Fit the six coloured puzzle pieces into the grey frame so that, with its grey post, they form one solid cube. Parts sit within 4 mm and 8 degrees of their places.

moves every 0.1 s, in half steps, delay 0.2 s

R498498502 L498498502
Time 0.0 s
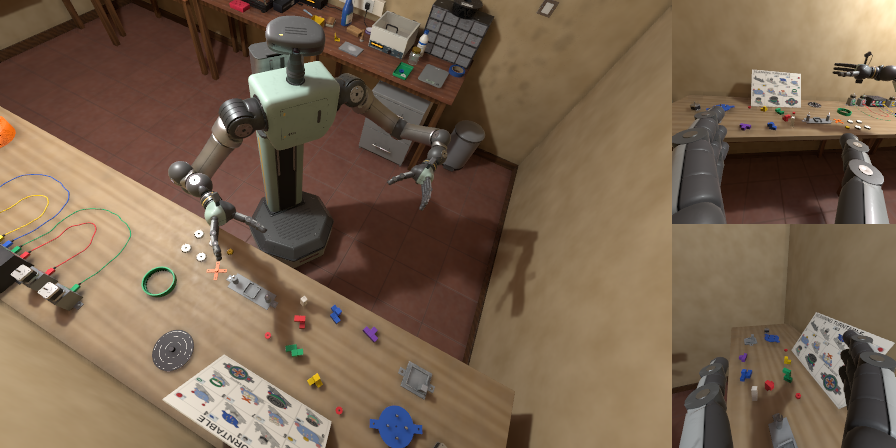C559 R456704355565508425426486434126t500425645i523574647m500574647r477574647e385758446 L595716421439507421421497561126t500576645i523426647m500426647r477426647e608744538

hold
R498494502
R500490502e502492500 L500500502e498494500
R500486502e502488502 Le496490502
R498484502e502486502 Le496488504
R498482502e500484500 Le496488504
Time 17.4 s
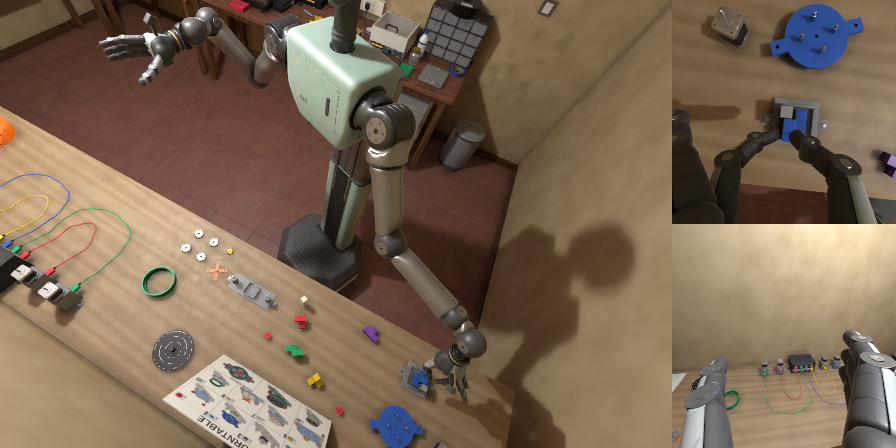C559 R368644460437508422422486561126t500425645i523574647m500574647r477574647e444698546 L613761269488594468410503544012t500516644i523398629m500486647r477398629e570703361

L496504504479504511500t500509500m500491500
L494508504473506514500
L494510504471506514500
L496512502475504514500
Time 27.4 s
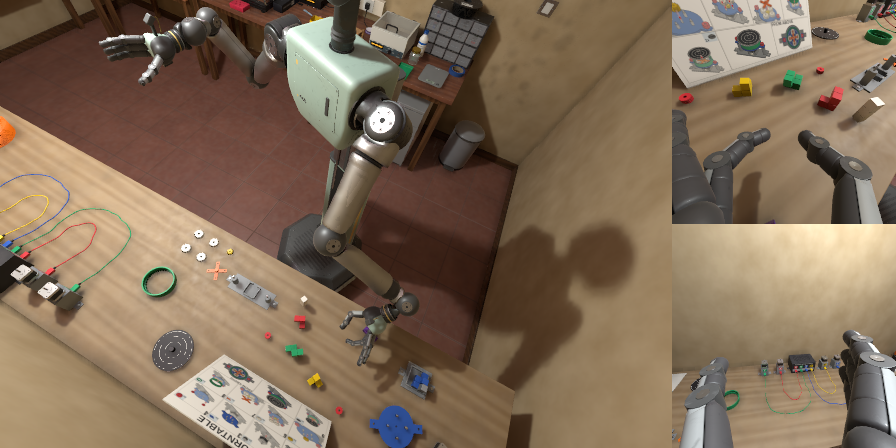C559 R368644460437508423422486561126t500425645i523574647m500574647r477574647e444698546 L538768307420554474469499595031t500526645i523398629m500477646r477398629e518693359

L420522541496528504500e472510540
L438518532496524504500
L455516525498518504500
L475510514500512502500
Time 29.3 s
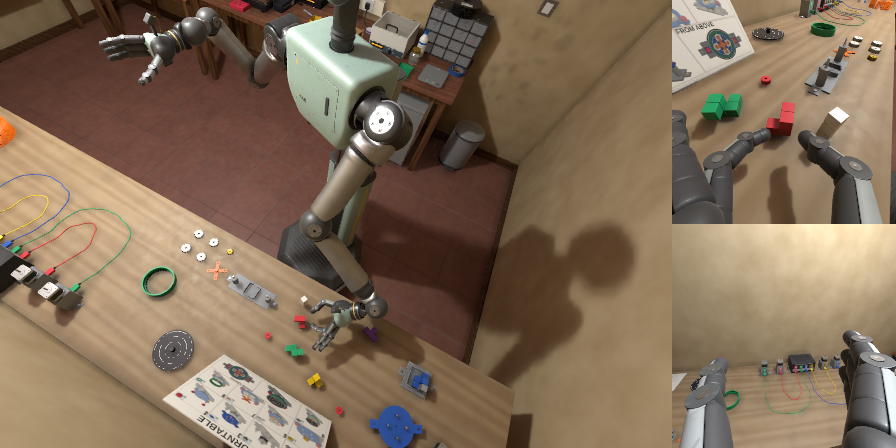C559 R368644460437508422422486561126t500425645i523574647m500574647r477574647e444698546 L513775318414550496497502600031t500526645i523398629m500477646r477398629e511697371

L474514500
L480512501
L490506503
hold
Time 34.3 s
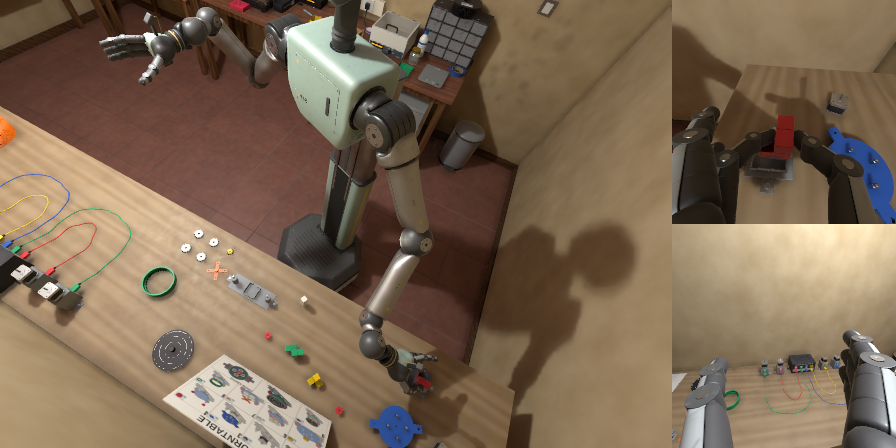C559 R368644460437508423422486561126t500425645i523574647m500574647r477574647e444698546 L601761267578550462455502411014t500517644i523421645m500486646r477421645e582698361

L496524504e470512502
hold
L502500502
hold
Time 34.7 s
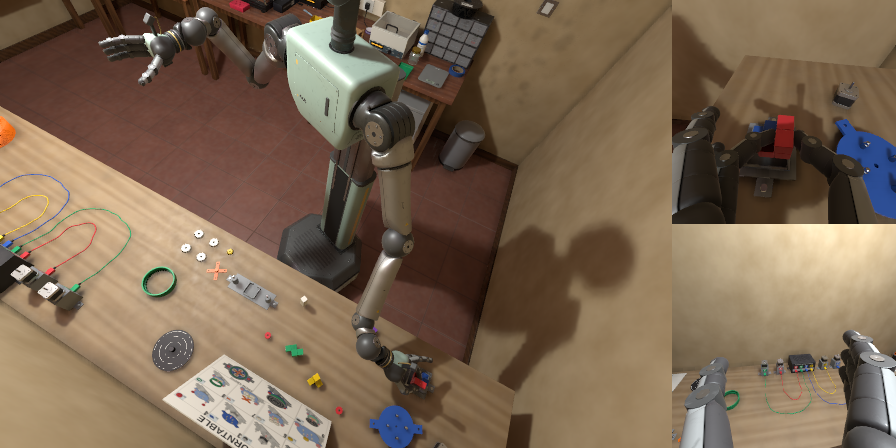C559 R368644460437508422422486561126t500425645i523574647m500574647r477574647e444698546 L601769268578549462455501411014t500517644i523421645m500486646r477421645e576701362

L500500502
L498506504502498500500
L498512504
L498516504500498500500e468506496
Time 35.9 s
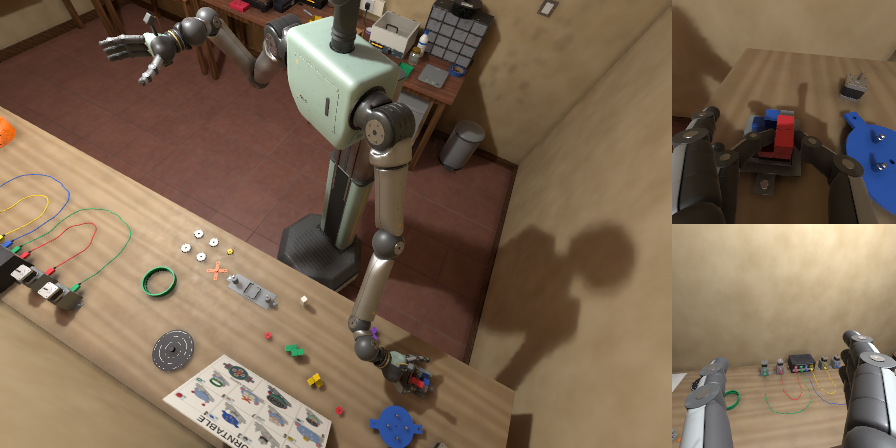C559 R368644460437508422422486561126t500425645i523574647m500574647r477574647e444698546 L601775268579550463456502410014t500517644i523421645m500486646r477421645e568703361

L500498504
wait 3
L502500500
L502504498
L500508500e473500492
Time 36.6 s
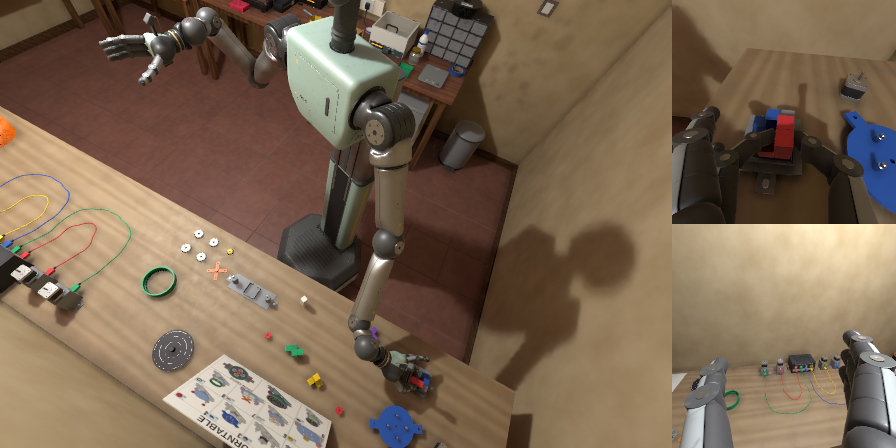C559 R368644460437508422422486561126t500425645i523574647m500574647r477574647e444698546 L601775268579550463456502410014t500517644i523421645m500486646r477421645e569703361

L500510502500498500500e469500492
L498512502
L500508502
L500506502
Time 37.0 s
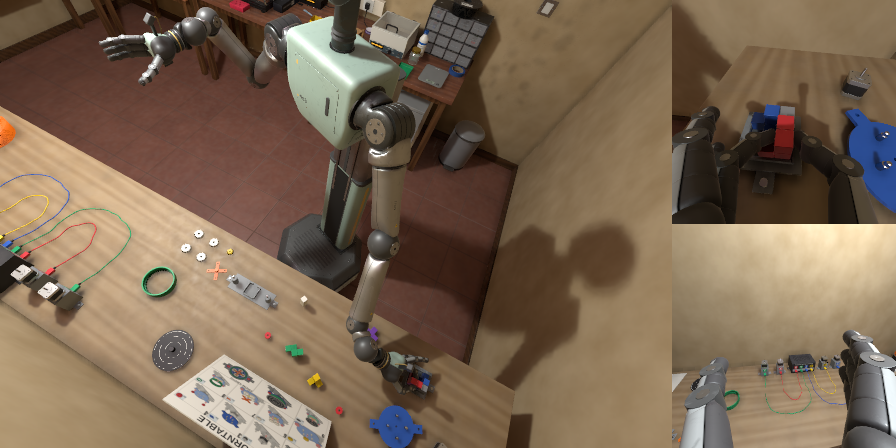C559 R368644460437508423422486561126t500425645i523574647m500574647r477574647e444698546 L601777268579550464457502410014t500517644i523421645m500486646r477421645e564703360

hold
hold
hold
Lt500493497m500511496
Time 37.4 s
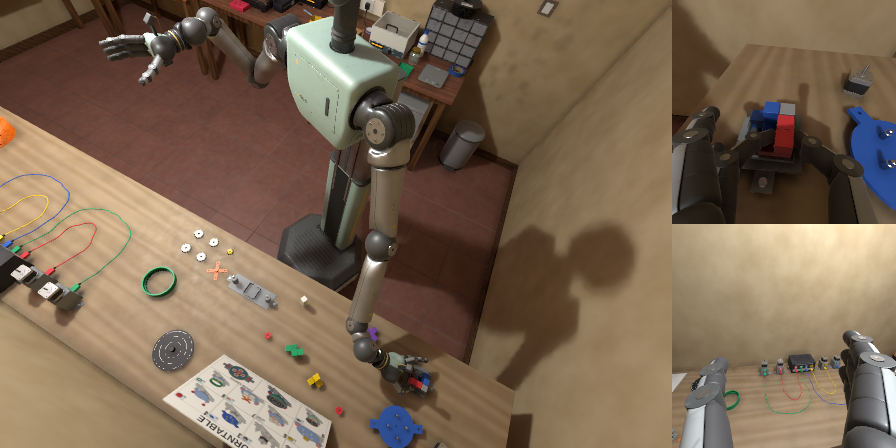C559 R368644460437508422422486561126t500425645i523574647m500574647r477574647e444698546 L601778268579550464457502410014t500517644i523421645m500485646r477421645e563702359

Lt500501500m500501500
Lm500499500
hold
Lt500501500
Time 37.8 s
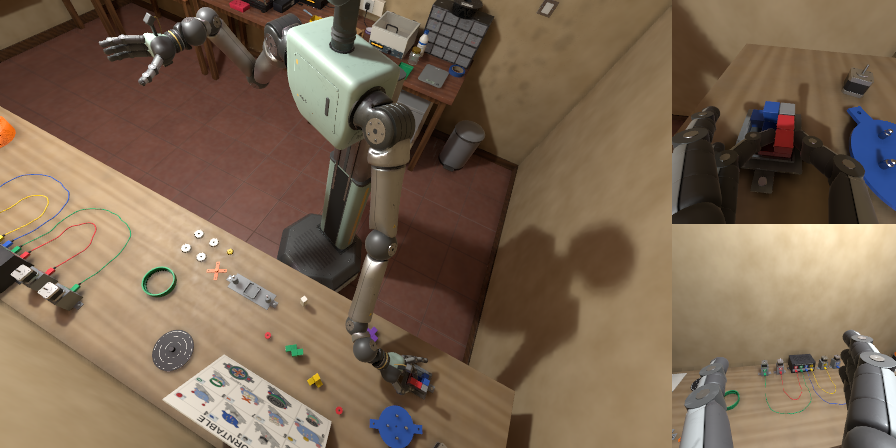C559 R368644460437508422422486561126t500425645i523574647m500574647r477574647e444698546 L601778268579550464457502410017t500519644i523421645m500484646r477421645e563702359

Lm500499500
Lt500504500m500497500
hold
Li500497499r500497499
L502498502i500487493m500498500r500487493
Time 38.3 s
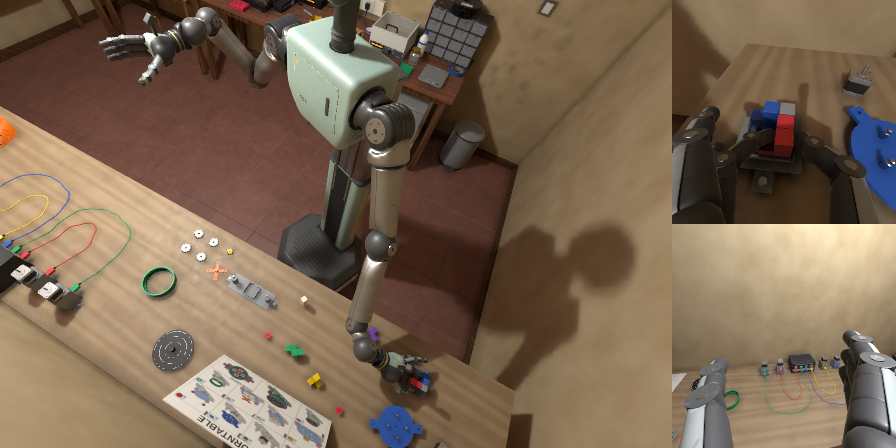C559 R368644460437508422422486561126t500425645i523574647m500574647r477574647e444698546 L601778268579550464457502410021t500521645i523421645m500482646r477421645e563702359

Li500483489m500498500r500483489
Li500485490r500485490
hold
Li500491493r500491493
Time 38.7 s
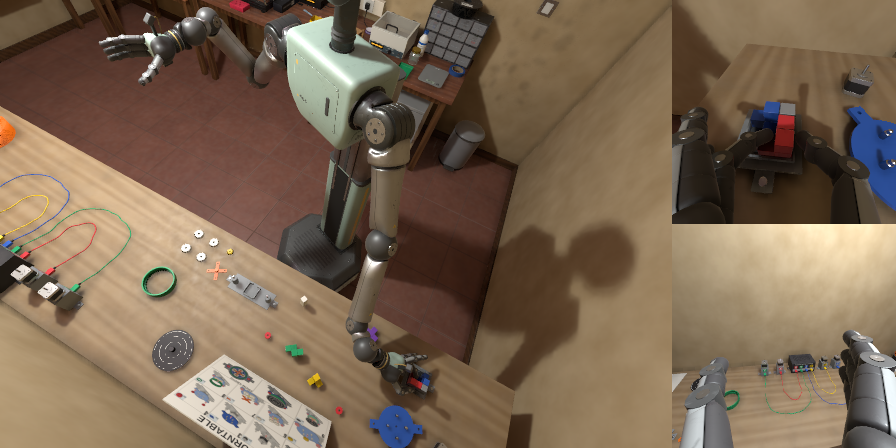C559 R368644460437508422422486561126t500425645i523574647m500574647r477574647e444698546 L601778268579550464457502410026t500523644i523409638m500479646r477409638e563703359

hold
L500488502t500503500i500495496m500498500r500495496
L500472502
L494458502500498506500m500498500
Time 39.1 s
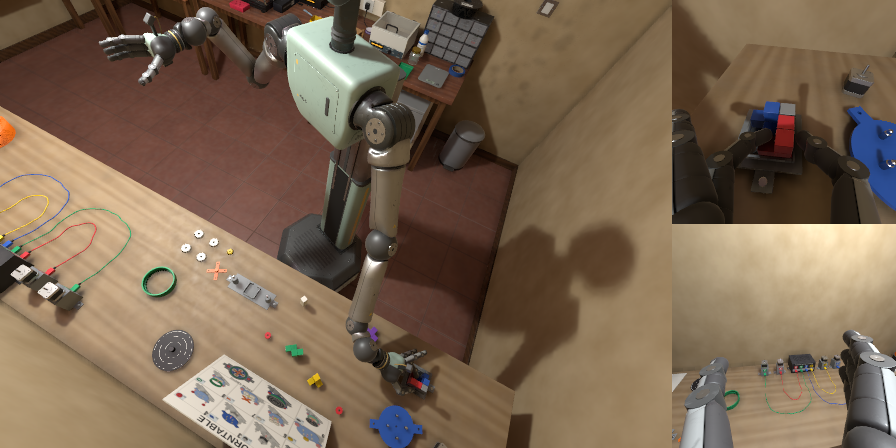C559 R368644460437508422422486561126t500425645i523574647m500574647r477574647e444698546 L600777268579550464457502410027t500523644i523399630m500479646r477399630e563703359

L478450507501496518500
L457452513504492532500
L435462520507488542500
L419472523509486550500e503506512
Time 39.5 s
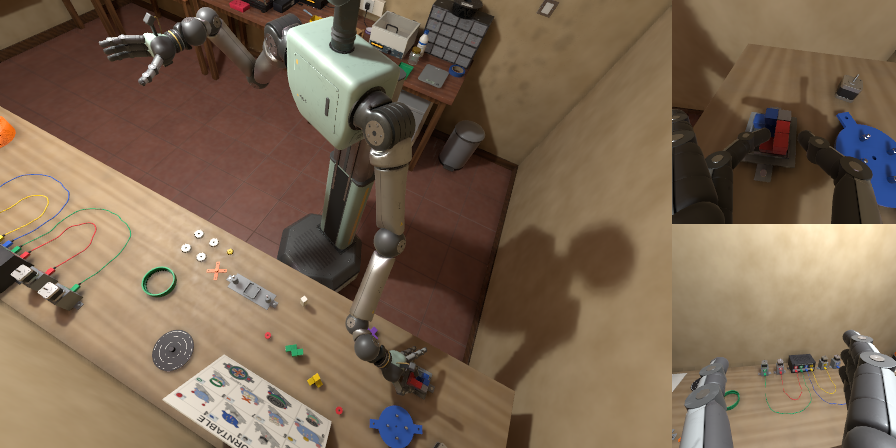C559 R368644460437508422422486561126t500425645i523574647m500574647r477574647e444698546 L597769269574558466459499409031t500525645i523398630m500477646r477398630e570704362

L411482525509486554500
L409488526507486554500
L405494526507486554500
L406498528509486554500
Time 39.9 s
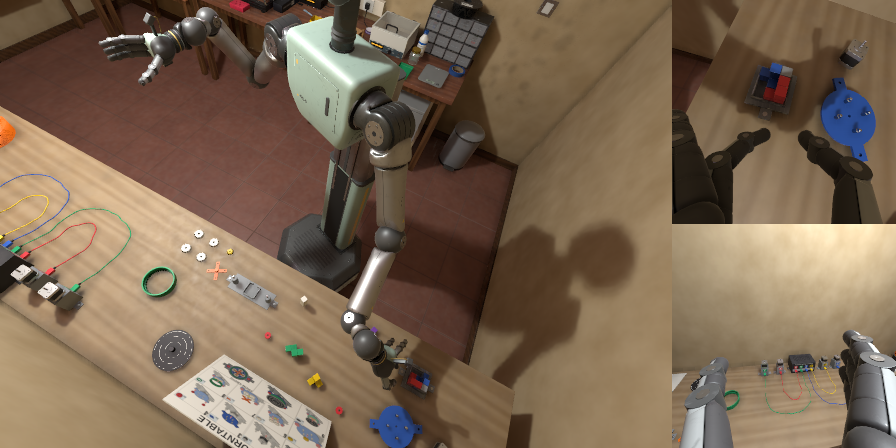C559 R368644460437508423422486561126t500425645i523574647m500574647r477574647e444698546 L576764275546586478472490404031t500525645i523398630m500477646r477398630e569706367

L408500528509486554500
L406504528509486554500
L406508528509486556500
L409512528509486554500
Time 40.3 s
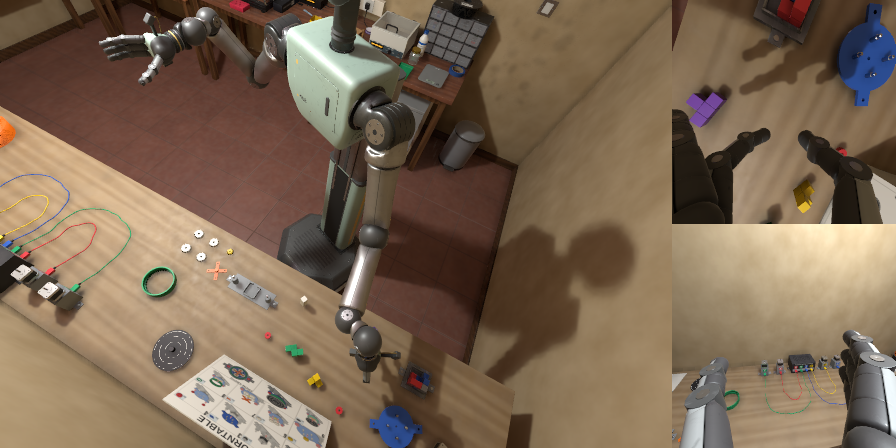C559 R368644460437508423422486561126t500425645i523574647m500574647r477574647e444698546 L553764281509599487488488401031t500525645i523398630m500477646r477398630e555710370

L409514528509486552500
L411514527509486552500
L415516525509486552500
L423518525507486550500
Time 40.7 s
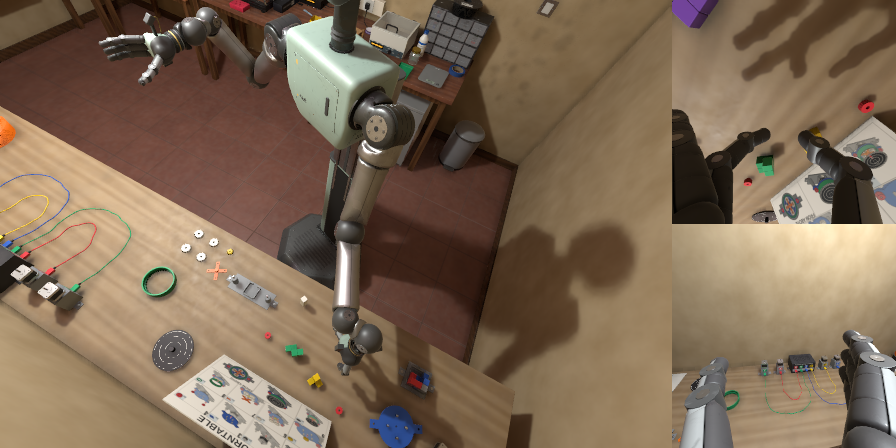C559 R368644460437508423422486561126t500425645i523574647m500574647r477574647e444698546 L532767286470595492503493400031t500525645i523398630m500477646r477398630e534708372

L435518522507488544500
L451516517506492534500
L467510510504494526500
L482506505503494516500
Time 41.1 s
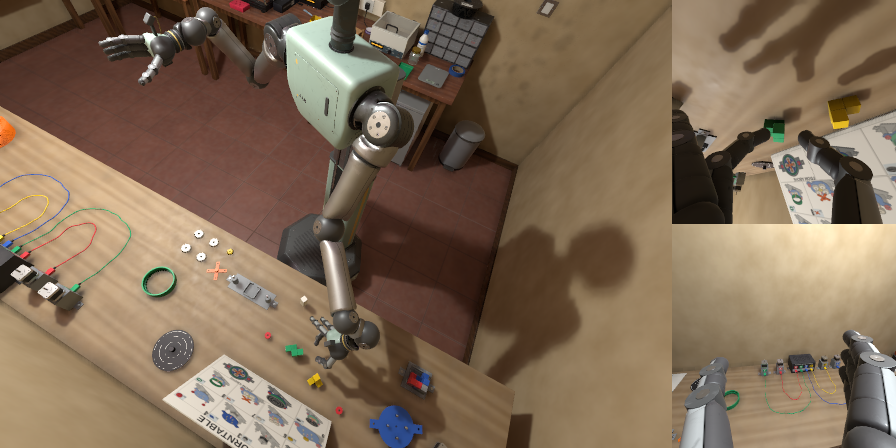C559 R368644460437508422422486561126t500425645i523574647m500574647r477574647e444698546 L517770290444582493512500401031t500525645i523398630m500477646r477398630e522703371

hold
L502500502500500500500
hold
hold
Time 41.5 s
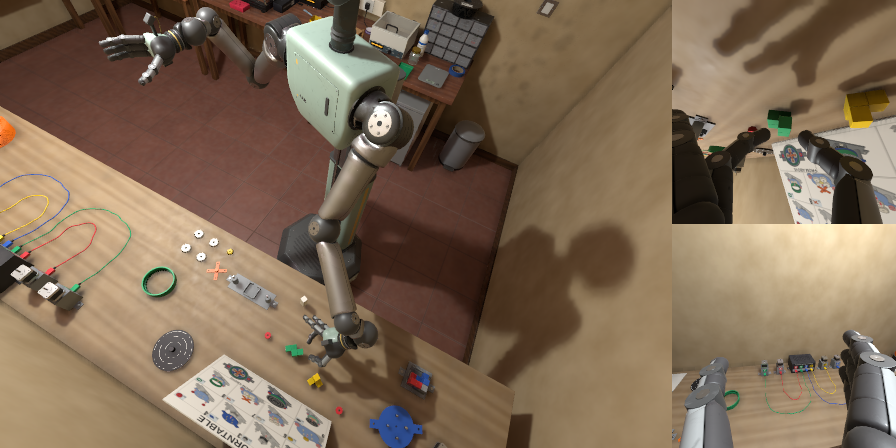C559 R368644460437508422422486561126t500425645i523574647m500574647r477574647e444698546 L513772291436577492515502401031t500525645i523398630m500477646r477398630e518700368

hold
hold
L504500500
hold
L504498500
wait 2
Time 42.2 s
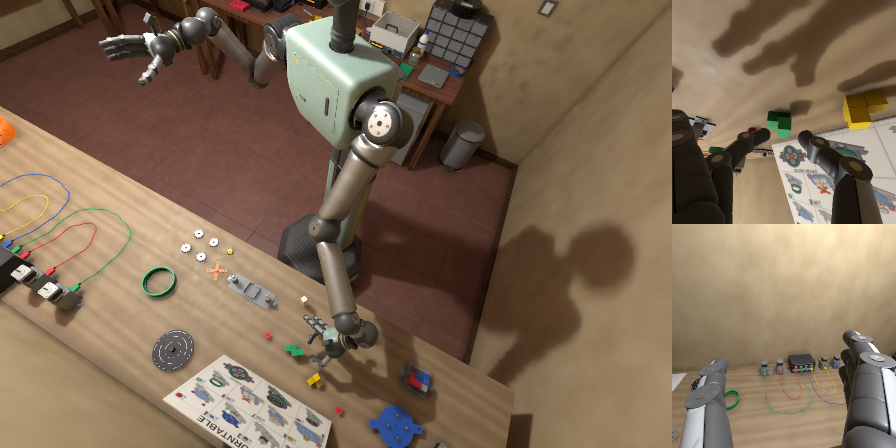C559 R368644460437508422422486561126t500425645i523574647m500574647r477574647e444698546 L514772291436577492515502401031t500525645i523398630m500477646r477398630e518700368

L484508497500504500500
L466518494500508500500
L464524494
L474528498502502500500
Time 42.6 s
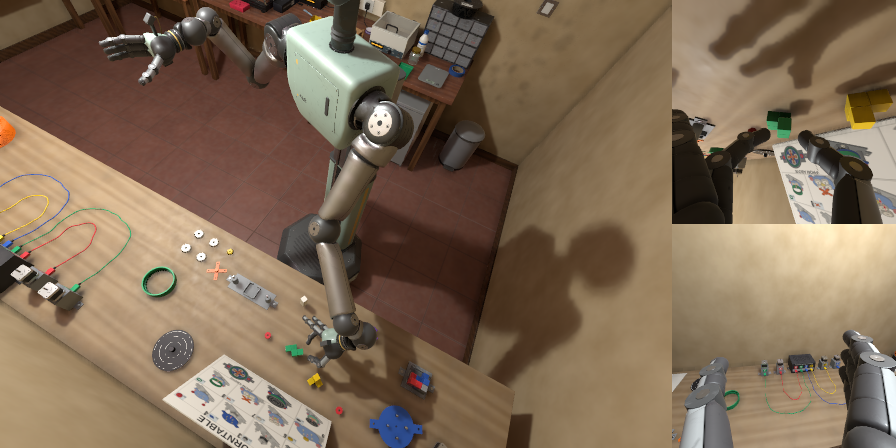C559 R368644461437508422422486561126t500425645i523574647m500574647r477574647e444698546 L510774290436577494511502401031t500525645i523398630m500477646r477398630e517698366

L480524499
L486518499
hold
hold
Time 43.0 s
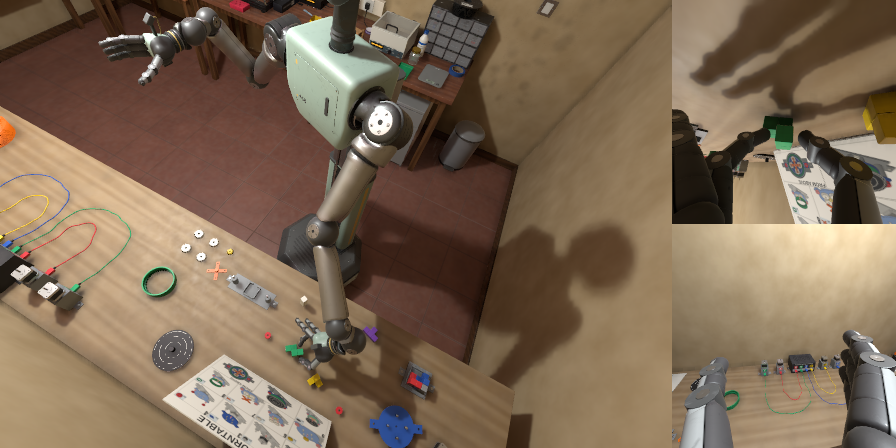C559 R368644460437508422422486561126t500425645i523574647m500574647r477574647e444698546 L505779290436577496510503401031t500525645i523398630m500477646r477398630e517696364

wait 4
L500500502
hold
hold
hold
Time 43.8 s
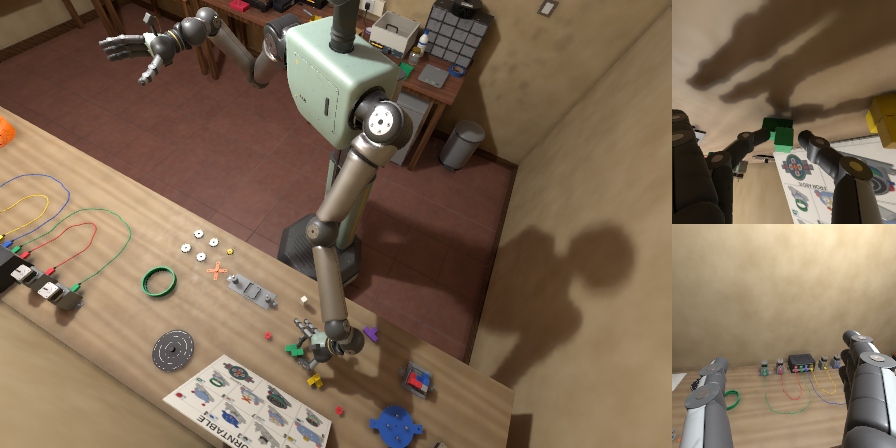C559 R368644460437508422422486561126t500425645i523574647m500574647r477574647e444698546 L504780290436577496511503401031t500525645i523398630m500477646r477398630e516696363

L504496500
L506496500498498502500
hold
L502498502
hold
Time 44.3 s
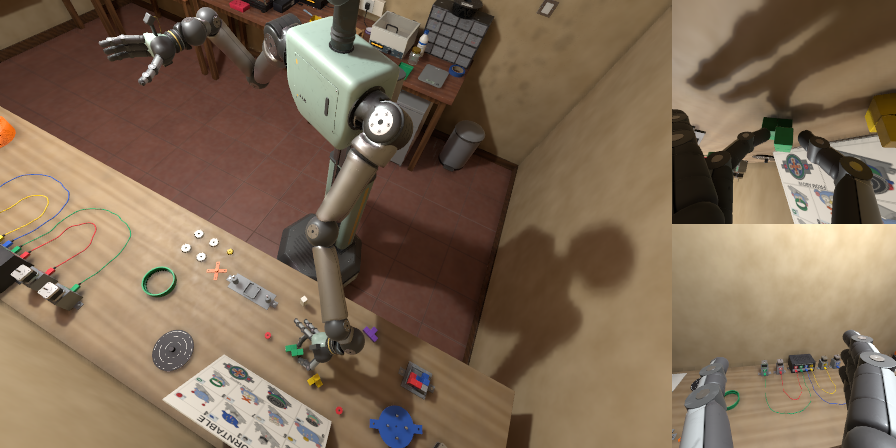C559 R368644460437508422422486561126t500425645i523574647m500574647r477574647e444698546 L505779290436576495512503401031t500525645i523398630m500477646r477398630e516696364

hold
Lt500499500m500501500
Lt500496500m500505500
Lt500492500
Lt500496500
Lt500496500m500505500
Lt500496500m500505500
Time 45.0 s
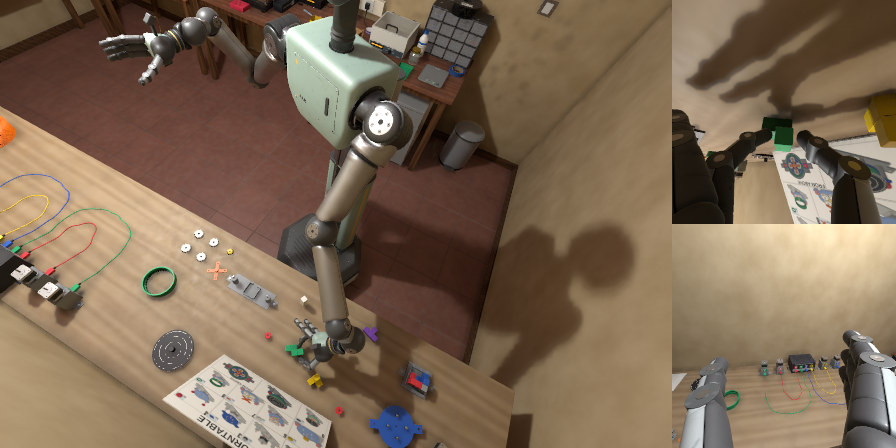C559 R368644460437508422422486561126t500425645i523574647m500574647r477574647e444698546 L505779290436576494511503401023t500521645i523398630m500480646r477398630e516696364

hold
Lt500495498m500508497
Lt500487495i500503502m500520491r500503502
Lt500482492i500506505m500528485r500506505
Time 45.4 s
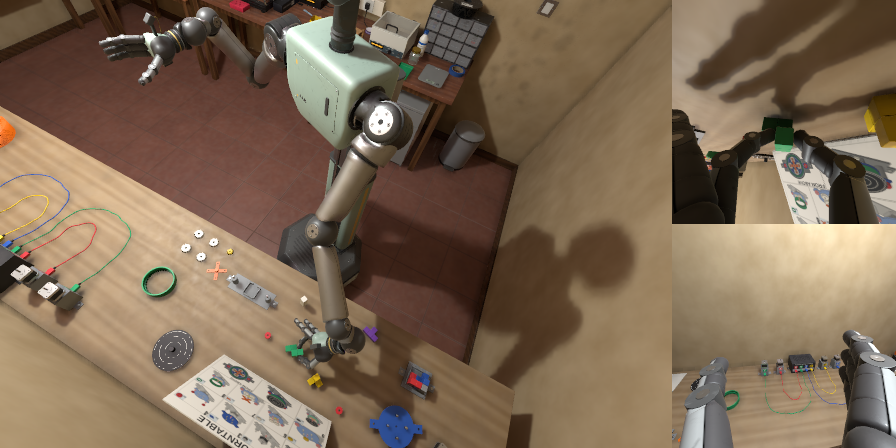C559 R368644460437508422422486561126t500425645i523574647m500574647r477574647e444698546 L505779290436576495511503401017t500519645i523398630m500484647r477398630e516696364

L502496502t500484493i500508507m500525487r500508507
L504480500500500498500t500483493i500507505m500525488r500507505e497508512
L510462499500502496500i500505503r500505503
L532448496497506482500i500504502r500504502
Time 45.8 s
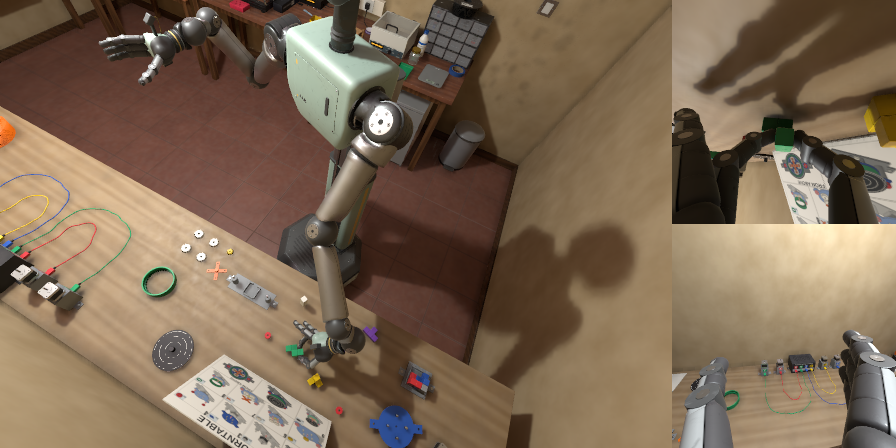C559 R368644460437508422422486561126t500425645i523574647m500574647r477574647e444698546 L505779290436576495512503401014t500517644i523406636m500486646r477406636e515697365

L559440488494510468500i500506503r500506503
L585442483491514458500t500484493i500507504r500507504
L603448480491516452500i500507504m500524489r500507504
L611456479491516450500i500507504r500507504
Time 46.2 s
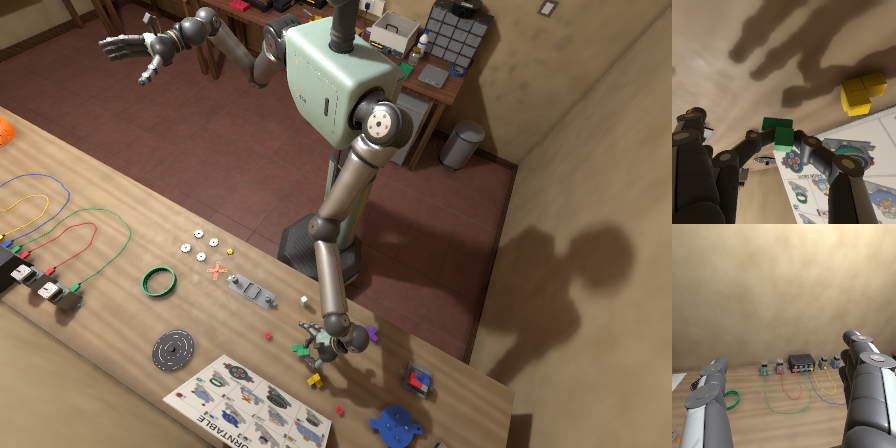C559 R368644460437508422422487561126t500425645i523574647m500574647r477574647e444698546 L514767288450587495506498400014t500517644i523413640m500486646r477413640e525705370

L615462479491518448500t500485494
L615468479491518448500i500504502r500504502
L615474479491516448500
L617480479489516447500
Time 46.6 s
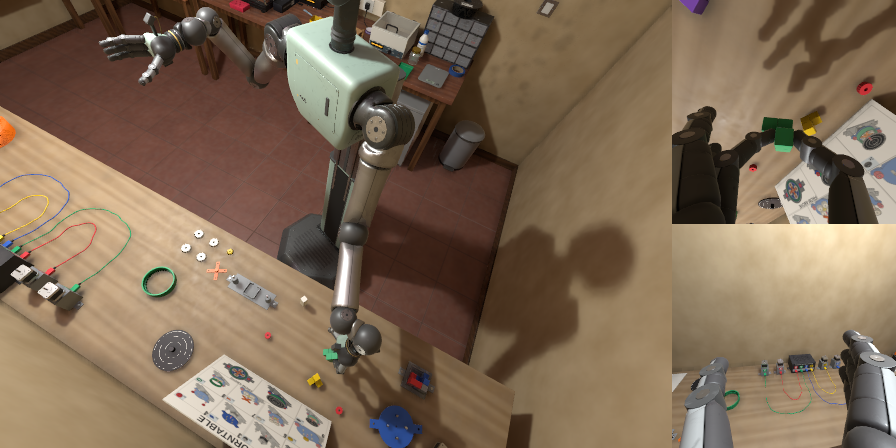C559 R368644460437508422422486561126t500425645i523574647m500574647r477574647e444698546 L540759284486599493491492401014t500517644i523420644m500486646r477420644e552709369

L619486479489518449500
L621492481491518448500
L619498481491516446500i500501500m500523489r500501500
L619506481489516445500e568480504
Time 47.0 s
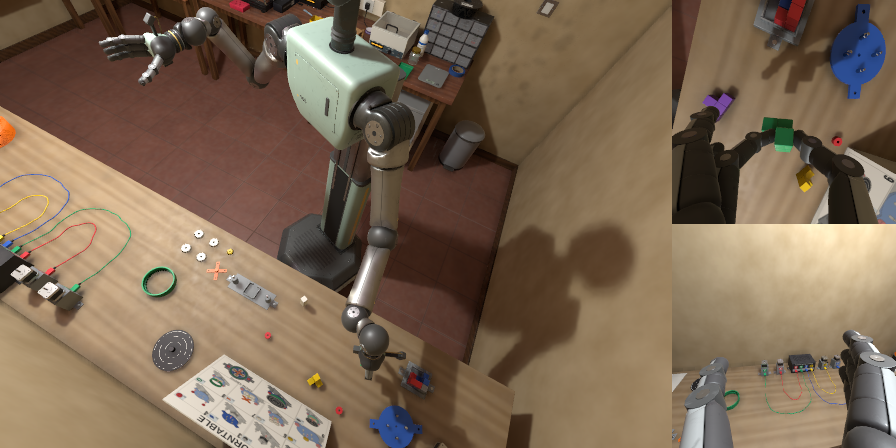C559 R368644460437508422422486561126t500425645i523574647m500574647r477574647e444698546 L563756279520597486476491403014t500517644i523421645m500486646r477421645e568707368

L611514481489516447500e555484507
L595522484491516452500e536488506
L577528487492512460500
L550530493494508474500
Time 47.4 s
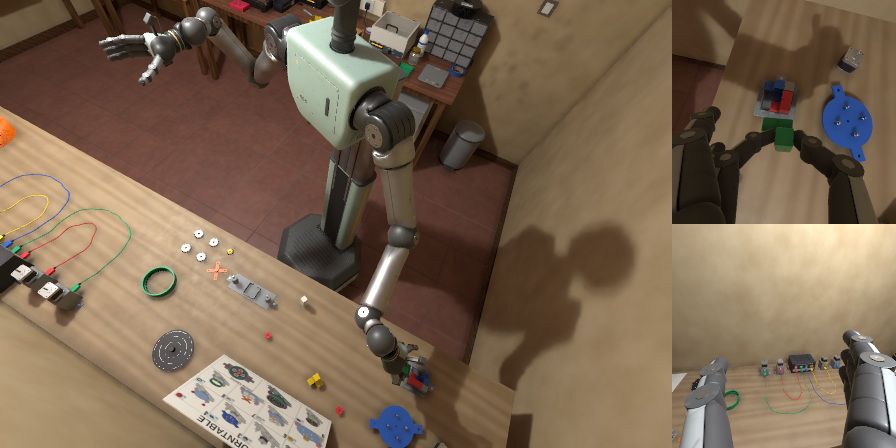C559 R368644460437508422422486561126t500425645i523574647m500574647r477574647e444698546 L589757275554580475462497408014t500517644i523422645m500485646r477422645e583703368

L528528498497506484500
L510516501498502492500
hold
hold
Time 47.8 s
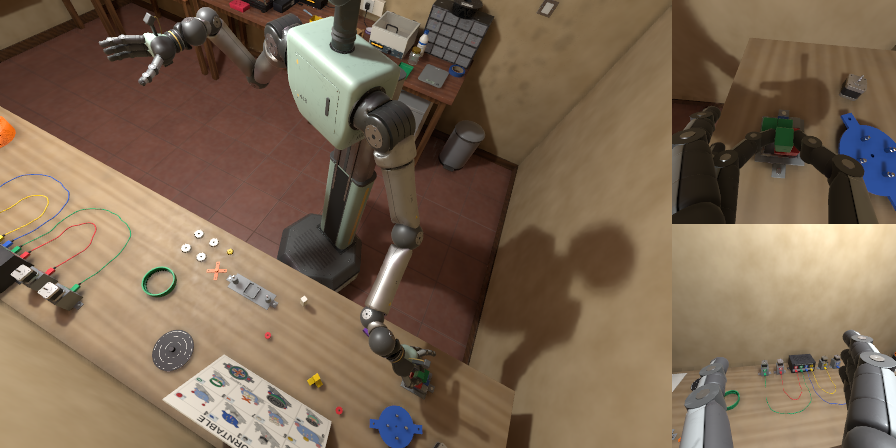C559 R368644460437508422422486561126t500425645i523574647m500574647r477574647e444698546 L602764272569565467455503411014t500517644i523422645m500485646r477422645e584703369

L500498502
L500500502
L500504504
L502508504500498500500
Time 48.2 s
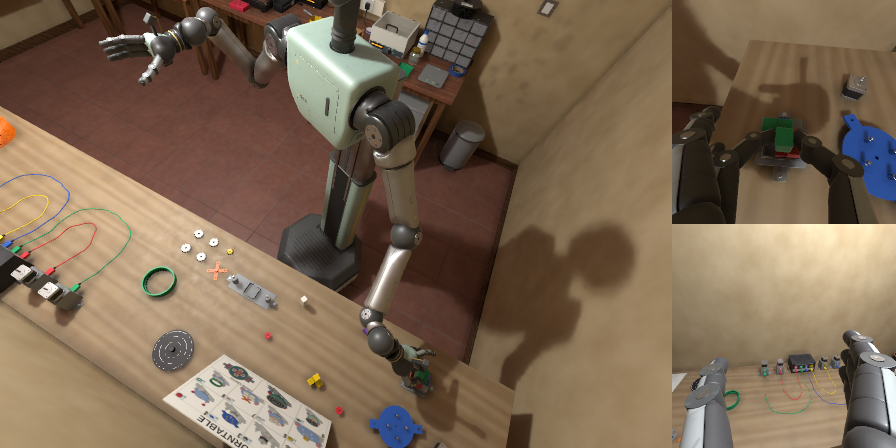C559 R368644460437508422422486561126t500425645i523574647m500574647r477574647e444698546 L602764272569564467455503411014t500517644i523422645m500485646r477422645e584703369

L502510506
L502512506502498500500
L502512504
L500510500
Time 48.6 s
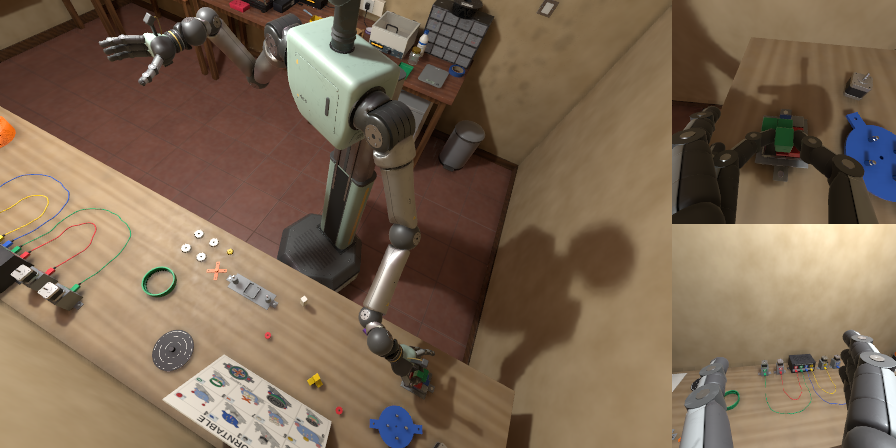C559 R368644460437508422422486561126t500425645i523574647m500574647r477574647e444698546 L602766273569564468456503410014t500517644i523422645m500485646r477422645e583703369

L502510500
L502508500
L502504500
hold
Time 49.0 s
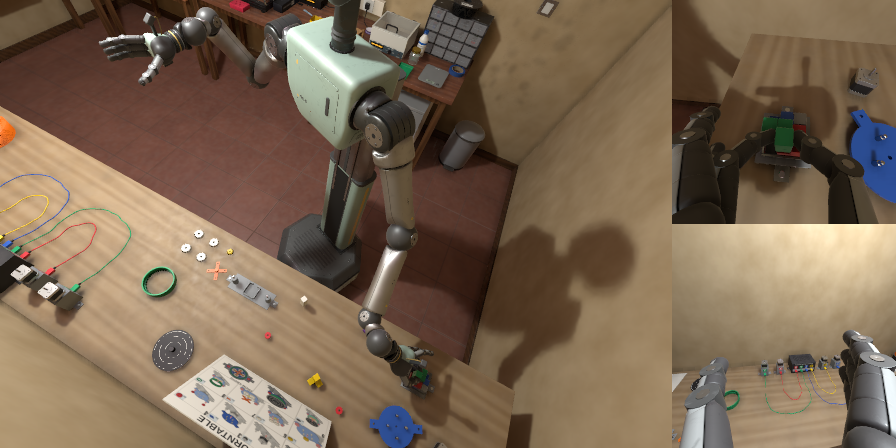C559 R368644460437508422422486561126t500425645i523574647m500574647r477574647e444698546 L602769273570565469456504410014t500517644i523422645m500485646r477422645e580704369

hold
L500502502
L500508502500498502500
L500510500
L500510500
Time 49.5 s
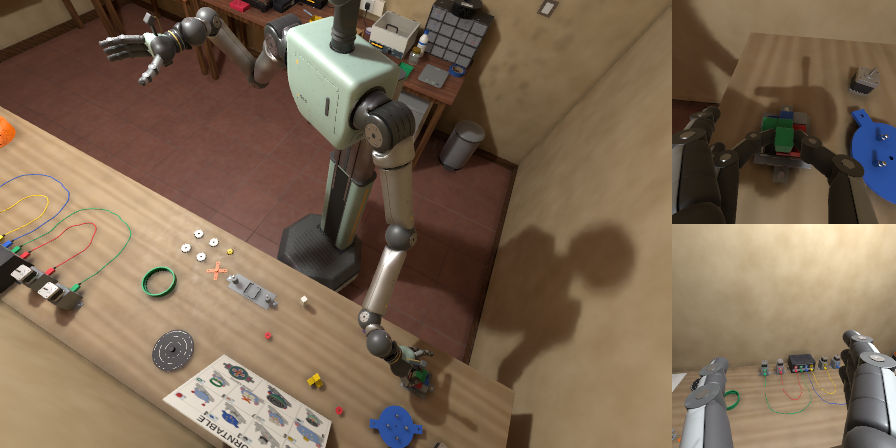C559 R368644460437508422422486561126t500425645i523574647m500574647r477574647e444698546 L603770273570565469456504410014t500517644i523422645m500485646r477422645e580704368

L502510502
L502510502
hold
hold
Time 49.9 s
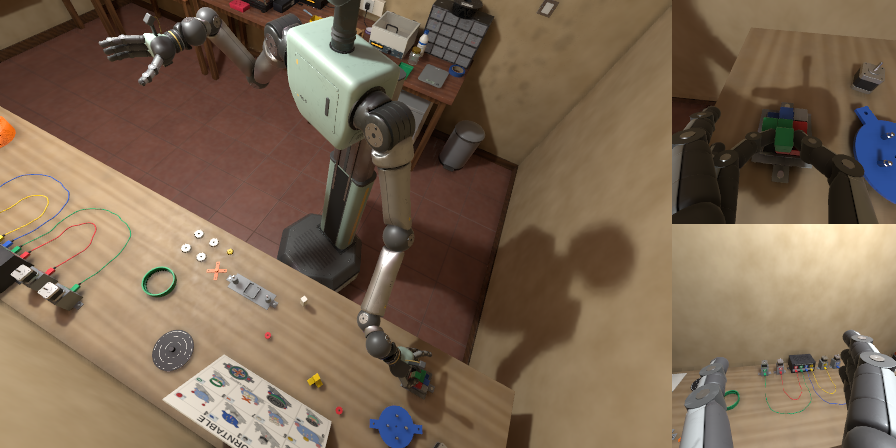C559 R368644460437508422422486561126t500425645i523574647m500574647r477574647e444698546 L602773273569565469457503410014t500517644i523422645m500485646r477422645e578705368

L502504502
hold
L502502502
L502496502
L502490502502502500500
L504484502
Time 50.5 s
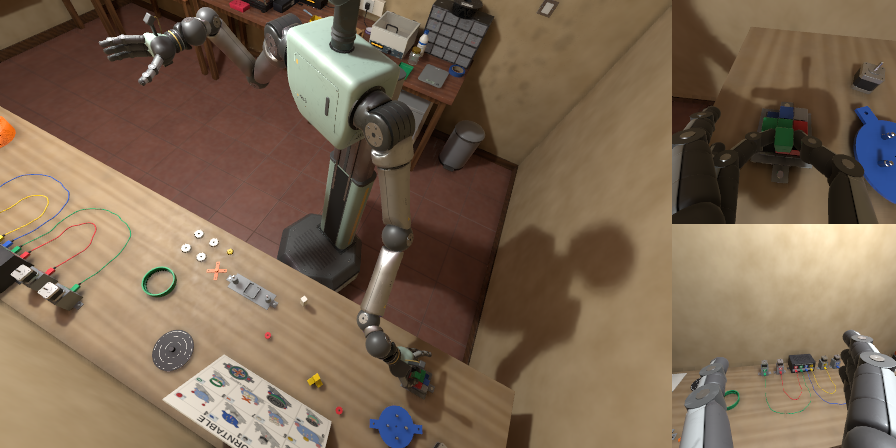C559 R368644460437508422422486561126t500425645i523574647m500574647r477574647e444698546 L602773273569565469457503410014t500517644i523422645m500485646r477422645e577705368

L502484502e516494499
L500490502
hold
L502498502m500522490
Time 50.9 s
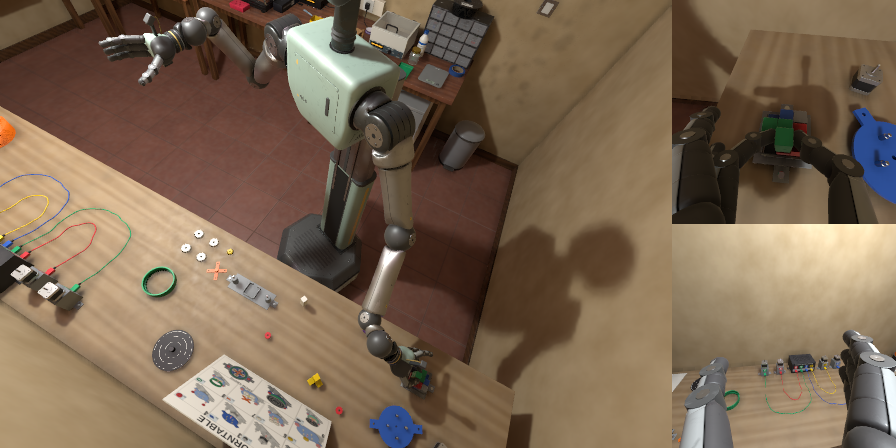C559 R368644460437508422422486561126t500425645i523574647m500574647r477574647e444698546 L603770273569565469456504410014t500517644i523422645m500485646r477422645e580704369

L502498502
hold
L500502502498500500500
L502504502
L502508502
